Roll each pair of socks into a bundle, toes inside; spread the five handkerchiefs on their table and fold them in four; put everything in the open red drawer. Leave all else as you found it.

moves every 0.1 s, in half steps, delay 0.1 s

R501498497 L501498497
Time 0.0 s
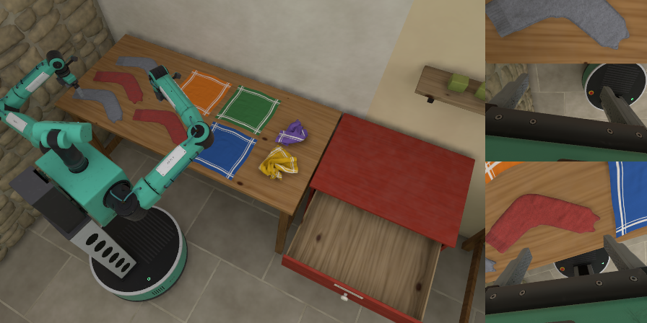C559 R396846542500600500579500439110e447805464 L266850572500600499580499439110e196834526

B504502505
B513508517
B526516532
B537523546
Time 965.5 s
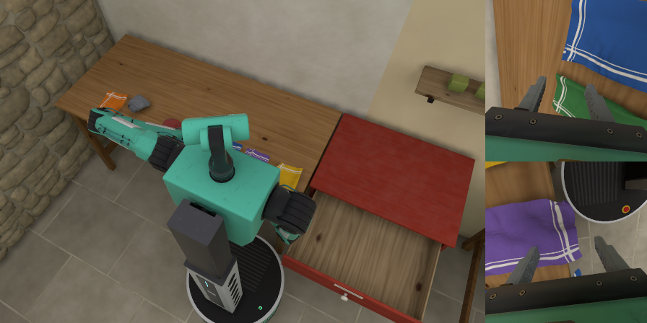C559 R482889450501600500455500411084e540866384 L445873509530577557465564432060e345791474

R501498497
hold
hold
B495505500
B488514500
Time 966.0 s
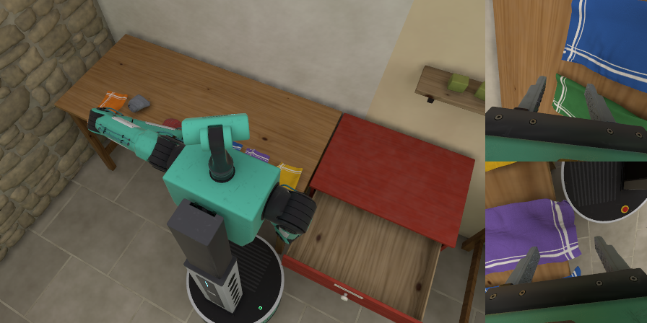C559 R482888450501600500455500411084e540866384 L445873509530577557465564432060e345791474

B479524500
B471532500
B465538500
B461543500
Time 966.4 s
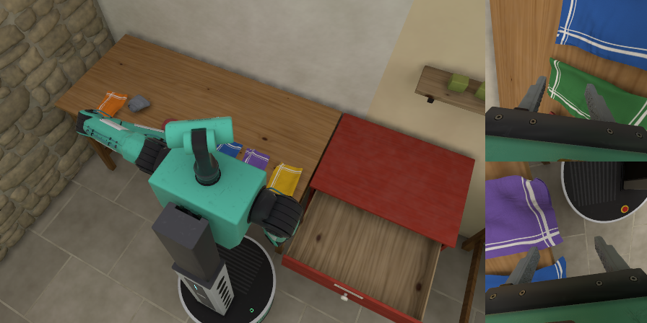C559 R467888446500600500455500411084e527866381 L430873505530577557465564432060e333790471

L502498499 B459546501
B459546501
B461544500
B464540500
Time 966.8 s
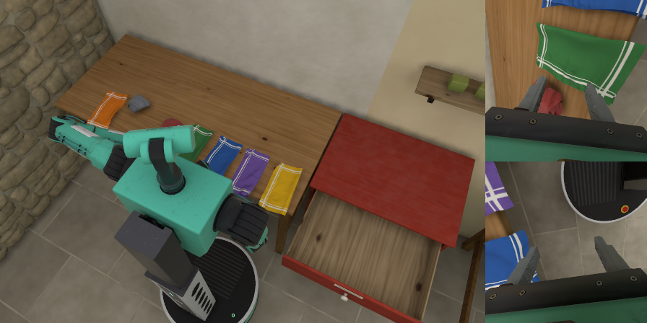C559 R441888439501600500455500411084e502866375 L403873498530577557465564432060e307791464

B469534500
B476526500
B485517500
B494507501
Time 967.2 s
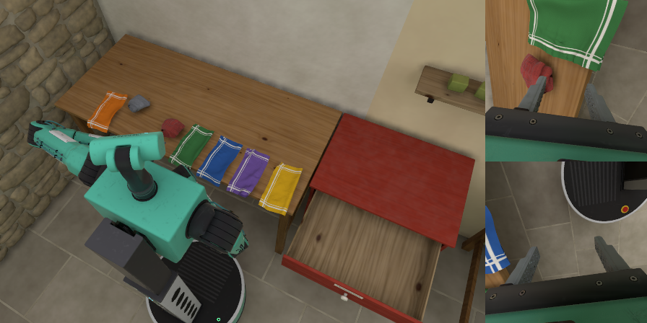C559 R424888434501600500455500411084e482866369 L387873493530577557465564432060e288791459

hold
hold
hold
hold
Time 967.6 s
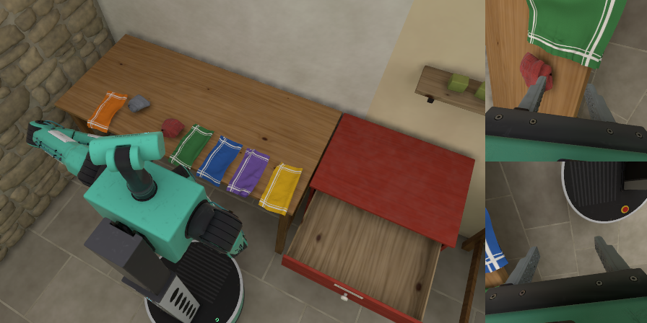C559 R423888434500600500455500411084e480866369 L386873493530577557465564432060e285791459

hold
hold
hold
hold
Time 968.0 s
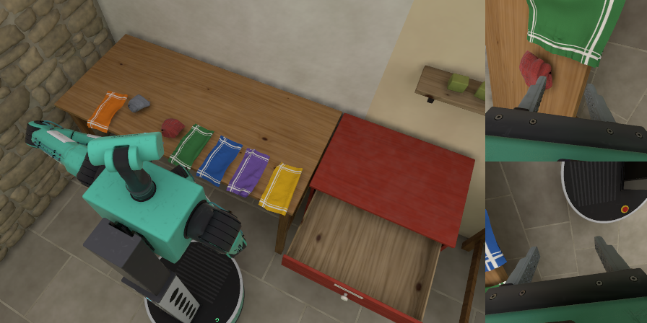C559 R422888434501600500455500411084e480866369 L384873493530577557465564432060e285791458

hold
R537498488511500495495 L506510486507500496500
R575498480521500489490e558506450 L510520472514500493496
R591500476526500489500e546510418 L517524467518500491500
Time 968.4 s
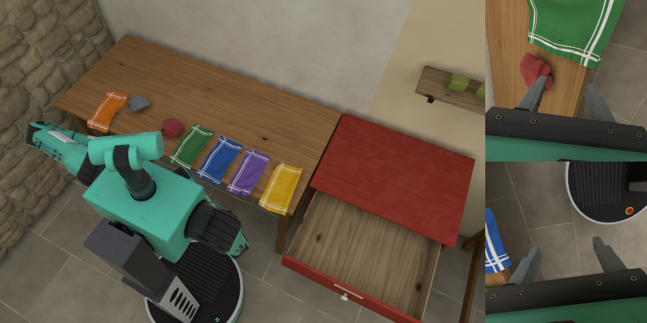C559 R425888433502600503455504411079e482866367 L385874492530575558466566433060e285792458

R589500477526500489495e523508400 L516522469519498493500
R587502476525500487500e511504393 L514524470516498492500
R586502479524500485496e511498393 L511522474516500492496
R586500479524500485500e535490410 L512522480516500492500
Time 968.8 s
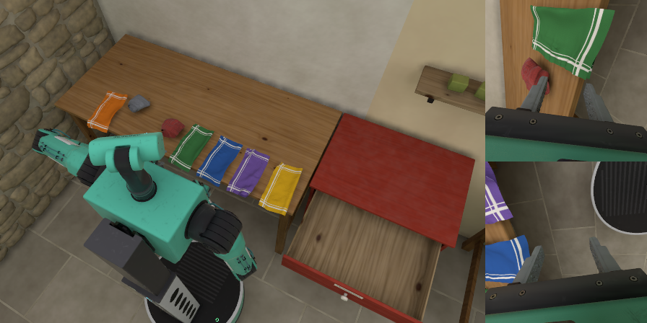C559 R447888428512596524456527414065e490868346 L389881485535564568471577443052e287802456

R586500479525500487495e566480426 L515522481516500492500
R585502481525500487500e578472433 L514522484518500491500
R585500481525502487500e576466434 L514520488516500492500
R584500480525502487500e577458431 L513520491512498494500
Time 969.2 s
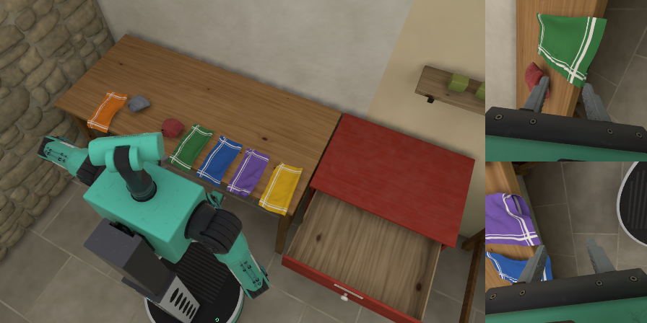C559 R466888424521589541460546421060e502864329 L391886481539552576476585453052e290811453

R585502477525500487496e577452431 L512522492510498497500
R588502475525500487500e570446426 L512522494508500498500
R588504475525500487500e540446412 L513522495507500496500
R587502476525500487500e504448399 L511520495507500496500
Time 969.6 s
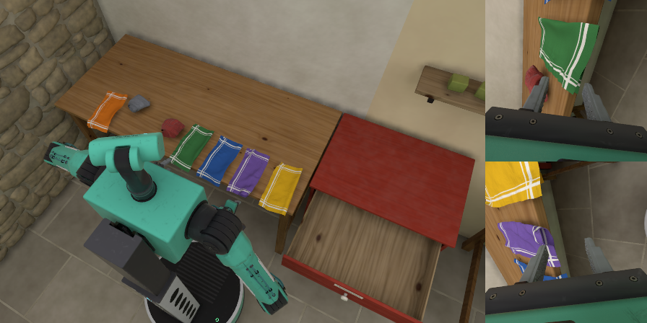C559 R485889420529577557465564431056e519854313 L394891480540546579479589460052e293818451

R584504475525500487496e482454399 L511520495507500496500
R580504477525500487500e471460412 L511520495507500496500
R576506481525500487500e460468426 L510522497507500496500
R567506490525502487500e448480443 L511520499507500496500
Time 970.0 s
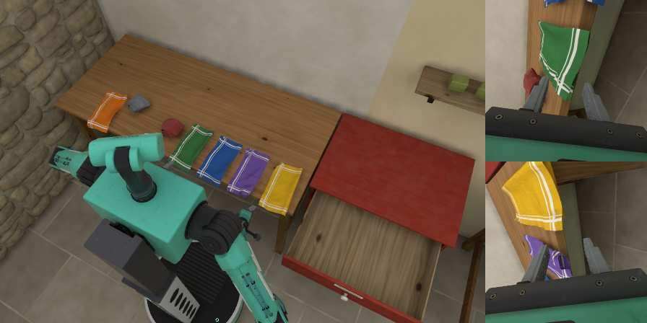C559 R503890415535562570472578444052e517843292 L397896479542540582481592464052e296824449

R558508495525502487500e435494457 L511518499507500496500
R551508503526502485500e417508470 L510518502507500496500
R543510509526502485497e398522485 L508520503507500496500
R538512517525502487500e371536503 L507518505505500497500
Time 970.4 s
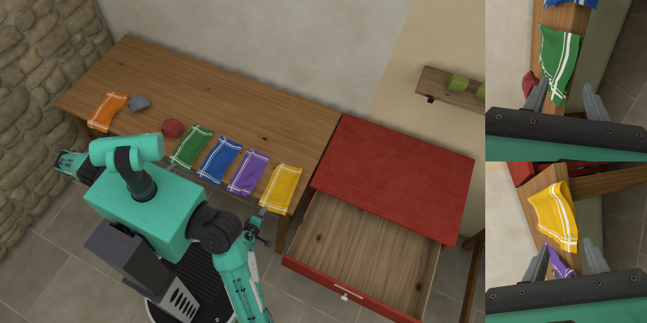C559 R515892415541544580480590461052e504841282 L399900480543534584484594470052e300829448

R532512519523500488500e351542520 L508516507505500497500
R516510510e394528521 L505508504
R503504501504500498500e458510510 L500502500502500499500
Re493500504
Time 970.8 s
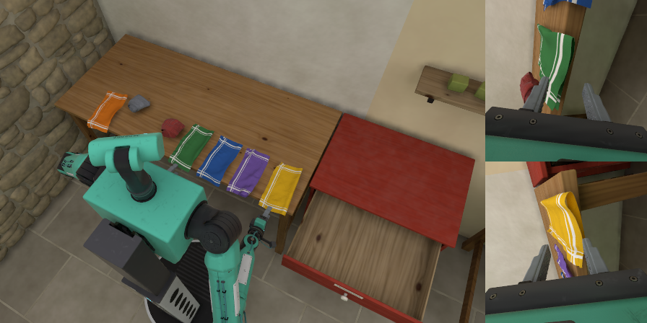C559 R521894418543531585486595472049e479848285 L400903481543531585485595473052e302833447

R502500499
hold
hold
hold
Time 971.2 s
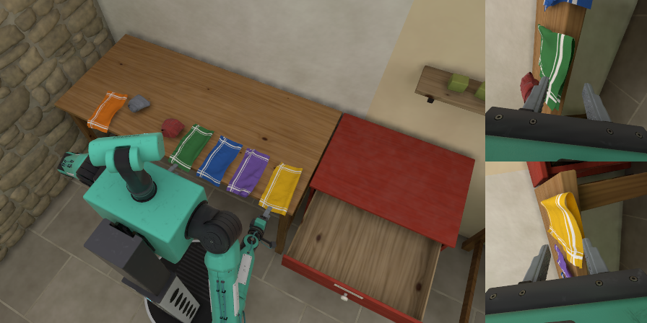C559 R521894418543531585486595472049e477848285 L401903481544531585486595473052e302833447

hold
R501498497
L498500501
hold
L500498500
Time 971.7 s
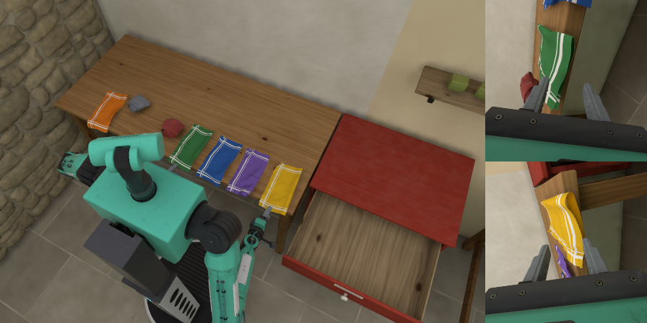C559 R521894418543531585486595472049e477848285 L400904481544531585486595473052e302832447

hold
hold
L505498511
L511496521500500500504
L513494525
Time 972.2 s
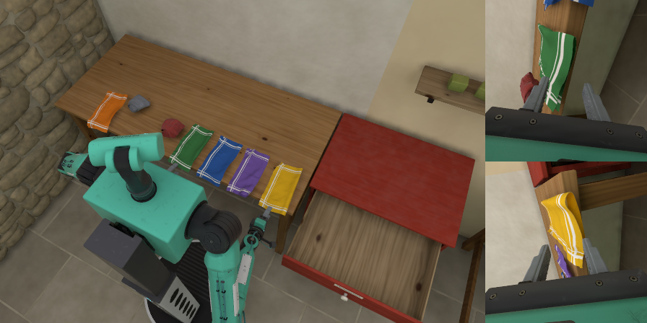C559 R521894418543531585486595472049e477848285 L401903483544531585486595473054e302832447

L514496522
L514496522
L512494523
L507496514
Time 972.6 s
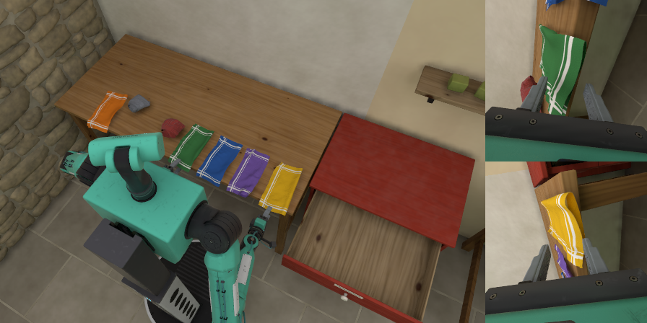C559 R521894418543531585486595472049e477848285 L404903489544531585486595473056e304833449

L502498504500500500503
hold
hold
hold
hold
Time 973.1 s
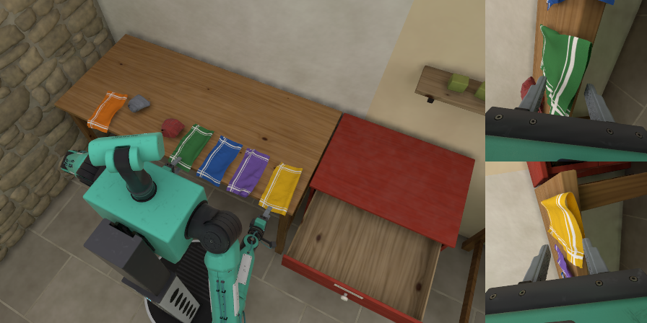C559 R521894418543531585486595472049e478848285 L404902490544531585486595473059e305833450

L499494498500500500491
L499490498500500500483
L501488497
L501488497500500500492
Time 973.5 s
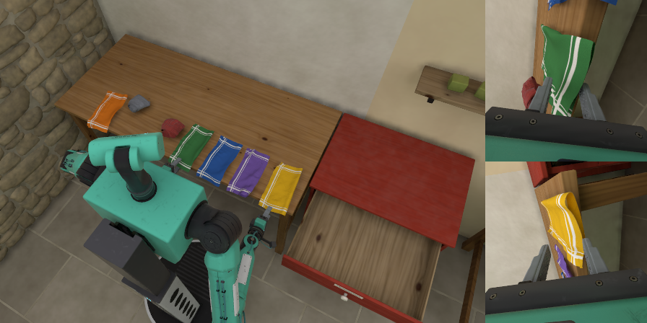C559 R521894418543531585486595472049e477848285 L404902490544531585486595472042e304832450

L499488498
L499488498500500500492
L501488497
L501490497502500499492
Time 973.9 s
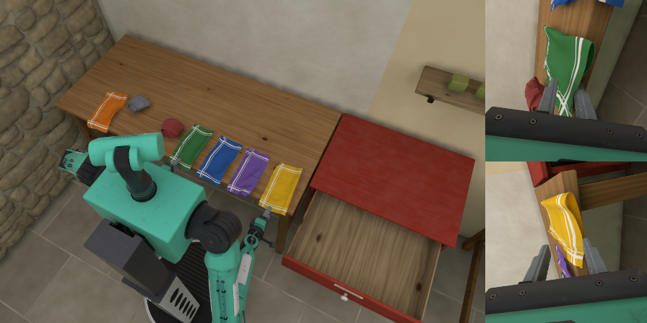C559 R521894418543531585486595472049e477848285 L404899490544531584486595472026e303831450

L499496498
L498504496500500500492
L498506496
L498508496500500500491
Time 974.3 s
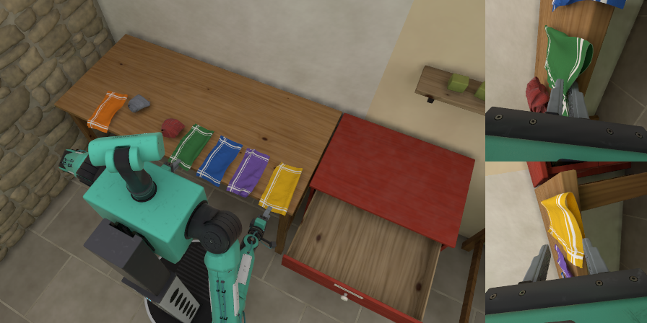C559 R521894418543531585486595472049e477848285 L404899490544531585486595473009e303831450

L499508494
L499506494
hold
hold
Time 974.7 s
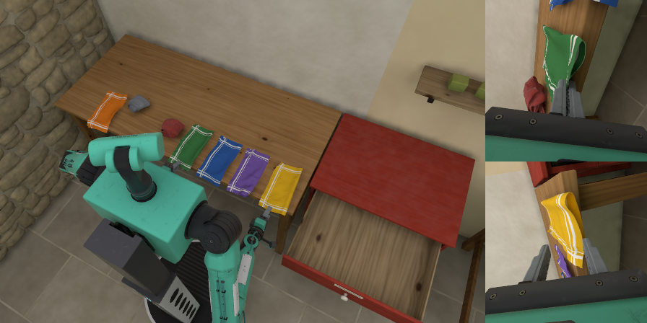C559 R521894418543531585486595472049e477848285 L404901489544530585486595473002e303832450

hold
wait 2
L496494493495500503500
L493488486489500505500
L492482480488500506500
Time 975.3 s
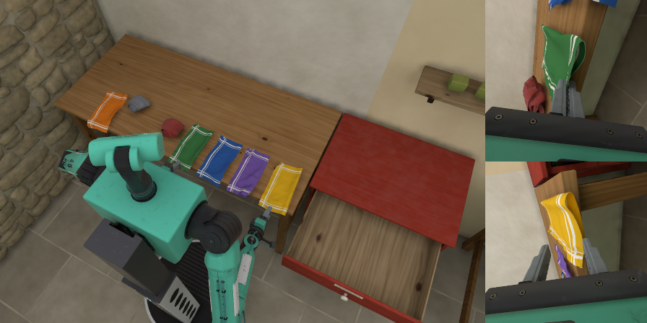C559 R521894418543531585486595472049e477848285 L403900488543533584485594470002e303831450

L489482474486500507500
L482484464482500509500e480472510
L475486452478500514500
L470486437474500515500
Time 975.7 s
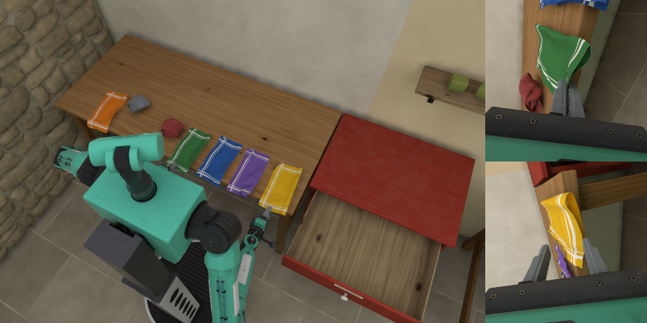C559 R521894418543531585486595472049e478848285 L400897482540546579479589459002e299826451

L465486428473500514500
L463486427473500514500
L464486431473502514500
L473484447473500514500
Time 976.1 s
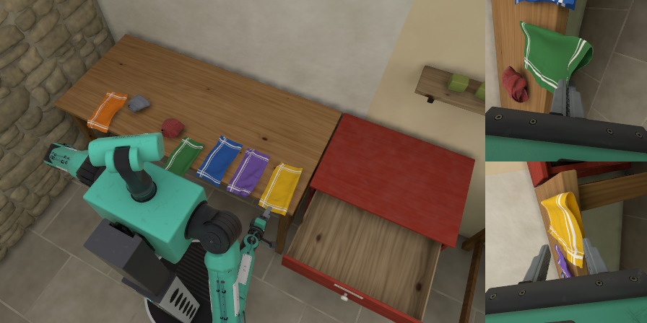C559 R521894418543531585486595472049e478848285 L392894467534565567470576442002e293819450

L482480464473500514500
L494472485472500515500
L505466504470500515500
L513460520468502516500
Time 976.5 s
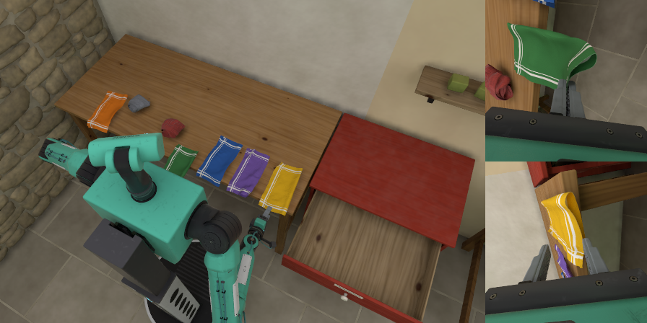C559 R521894418543531585486595472049e478848285 L389890460528579554464561430002e290813452

L517456529468502516500
L520460535469500518500e527482549
L521466536469500518500e534488548
L522474538470500515500e536494544
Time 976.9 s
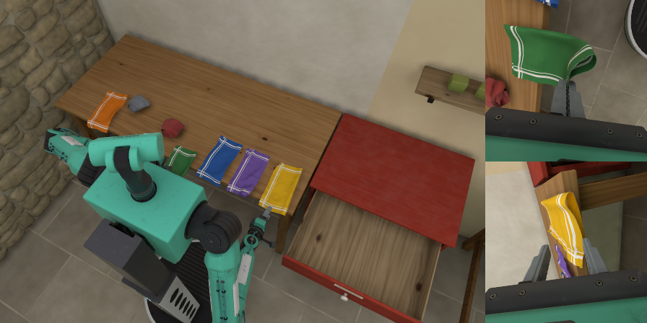C559 R521894418543531585486595472049e478848285 L392881467517592534458538418002e294808462

L522482538470500515500
L524486542470500515500
L525486545470500515500
L525490545470500515500
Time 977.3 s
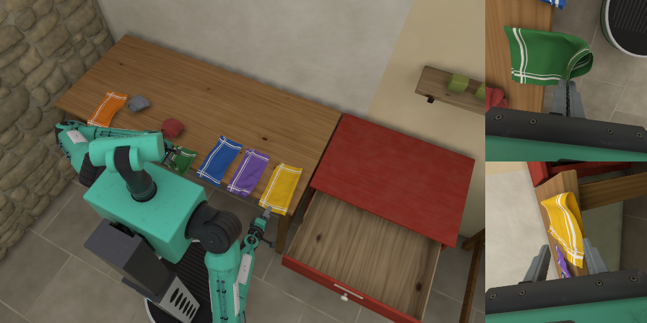C559 R521894418543531585486595472049e478848285 L397877477506599512455513412002e303808471

L525492545470500515500
L526498543472500515500
L525504539473500514500
L522514538473500514500
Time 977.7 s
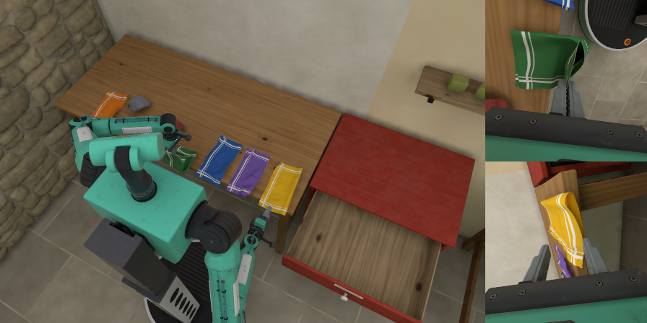C559 R521894418543531585486595472049e478848285 L403875488494599489455487412002e315811479

L520520539474500515500
L519526537474502515500
L519530533477502512500
L512520519486500507500
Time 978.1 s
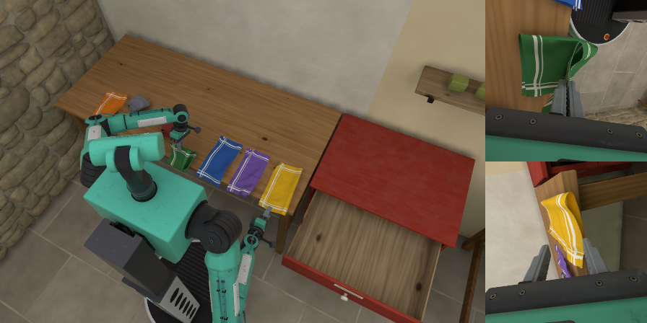C559 R521894418543531585486595472049e478848285 L408880496484593469457465417002e330815484

hold
L499496498
hold
hold
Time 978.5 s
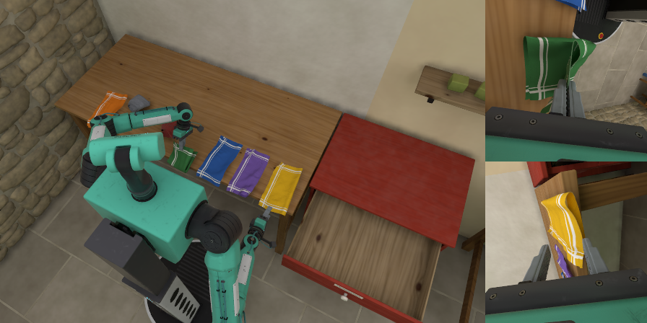C559 R521894418543531585486595472049e478848285 L409882499481591463458458419002e335817486

hold
hold
hold
hold
L502514508491500505500
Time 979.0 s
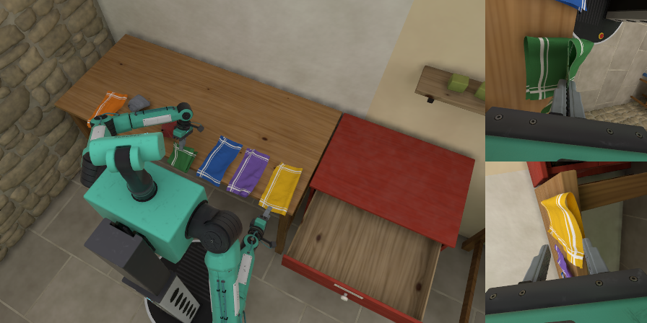C559 R521894418543531585486595472049e478848285 L409882499481591463458458419002e335817486

L505528518482500509500
L506532520479500511500
L504528516480500510500
L501526511486500507500
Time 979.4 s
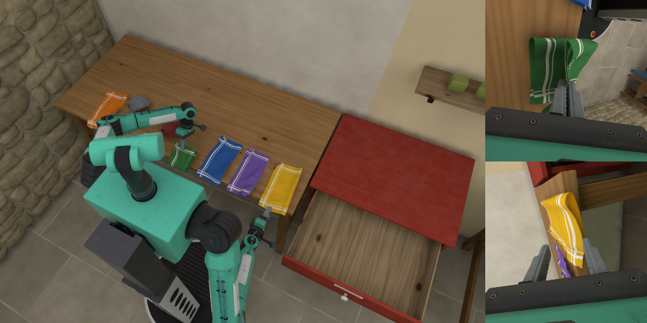C559 R521894418543531585486595472049e478848285 L410887502476585453461447425002e343819487

L500524509490500507500
L501524506492500506500
L502522504491500505500
L501520502491500505500
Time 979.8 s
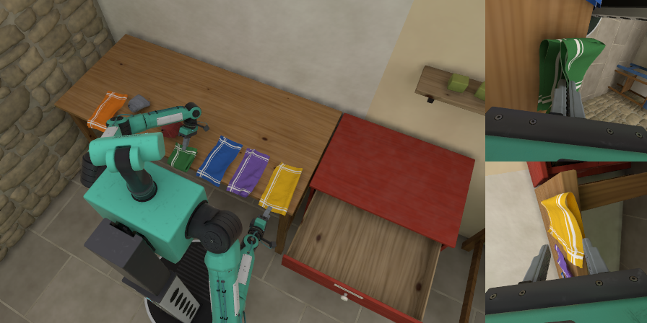C559 R521894418543531585486595472049e478848285 L410893505472579445464439430002e351822487

L500516500493502504500
L498508501496500502500
L499502498498500501500
hold
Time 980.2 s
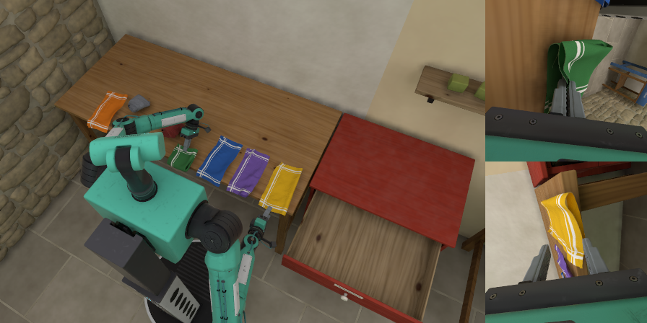C559 R521894418543531585486595472049e478848285 L410897505470575441466433434002e356823487

L499498498
hold
L499500498
L499506498
L500510500
